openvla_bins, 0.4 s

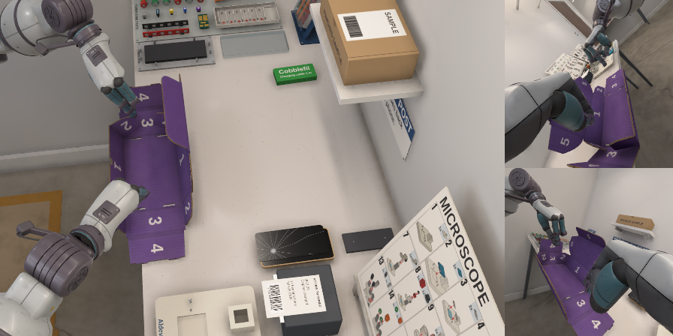R -253 75 1199, 7 9 99, 59 -80 3, 0, tips 30 54 100, 26 60 154, 8 55 93. L -276 -135 1334, 40 63 67, -45 -49 74, 0, tips 21 -48 153, 25 -65 155, 9 -54 86. Base. Camera 1132, 0 -59 -81

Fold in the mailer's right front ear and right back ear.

128 128 128 128 128 128 94 124 98 167 127 185 124 126 164 160 128 128 128 128 128 128 0 128 128 128 128 128 128 128 128 128 128 128 128
